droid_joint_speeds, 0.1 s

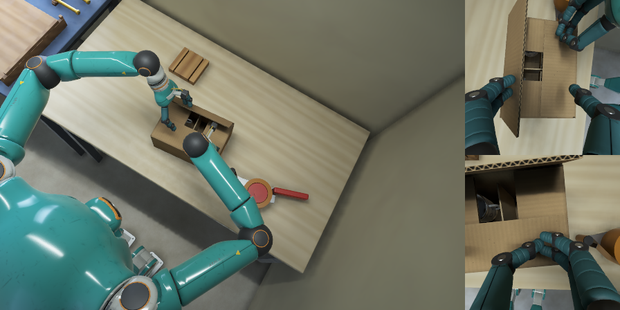R joints 87 47 -61 107 -116 88 -25, 526 -74 896, 33 6 -94, 18 -98 0, 0, tips 0 -6 143, 12 4 146, -12 2 143. L joints 87 50 -53 89 -86 79 -110, 545 59 943, 3 -44 -90, -97 -24 8, 88, tips 0 52 145, 12 -50 147, -12 -56 146. Torso joints 439. Base. Camera 213 -278 1991, 30 10 -95, 61 -79 11

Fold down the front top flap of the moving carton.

[0.00, 0.00, 0.00, -0.01, 0.00, 0.00, 0.00, 1.00, 0.000, 0.000, 0.000, 0.000, 0.000, 0.000, 0.000, 0.000, 0.000, -0.19, -0.01, -0.08, 0.17, -0.16, -0.18, 0.08, 0.33, 0.000, 0.000, 0.000, 0.000, -0.019, 0.002, 0.000, 0.018, 0.005, 0.000, 0.000, 0.000, 0.00]
